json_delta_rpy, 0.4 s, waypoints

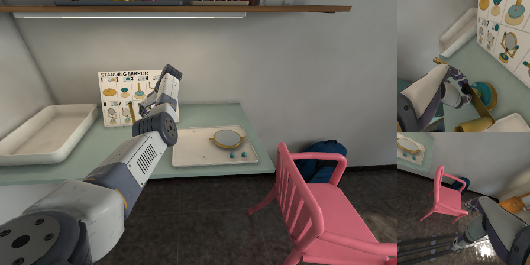R 419 -269 304, 0 0 -100, 99 17 0, 96, tips 15 -12 123, 21 106 124, 4 106 125, -13 107 122, -28 104 102. L 572 648 137, 0 0 -100, 64 -76 0, 28, tips 15 -25 125, 24 -68 126, 6 -68 125, -10 -41 66, -21 -39 60. Base. Head 36 36. Camera 121 51 569, 65 47 -59, 59 -81 0

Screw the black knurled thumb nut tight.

{"right": {"position": {"x": 0.1, "y": 0.0, "z": 0.0}, "thumb": {"thumb_x": 0.0, "thumb_y": 0.1, "thumb_z": 0.0}, "index": {"index_x": 0.0, "index_y": -0.1, "index_z": 0.0}, "ring": {"ring_x": 0.0, "ring_y": -0.1, "ring_z": 0.0}}, "left": {"position": {"x": -0.3, "y": 0.2, "z": -0.3}, "rotation": {"roll": -0.2, "pitch": -0.2, "yaw": -0.3}, "grip": 0.08, "thumb": {"thumb_x": 0.0, "thumb_y": -6.0, "thumb_z": 0.0}, "index": {"index_x": 0.0, "index_y": 7.2, "index_z": 0.0}, "middle": {"middle_x": 0.0, "middle_y": 4.9, "middle_z": 0.7}, "ring": {"ring_x": 0.0, "ring_y": 0.0, "ring_z": -0.3}, "little": {"little_x": 0.2, "little_y": 0.1, "little_z": 0.0}}, "base": {"forward": 0.1, "left": -0.1, "turn_left": 0.0}, "head": {"pan": -0.1, "tilt": 0.0}}
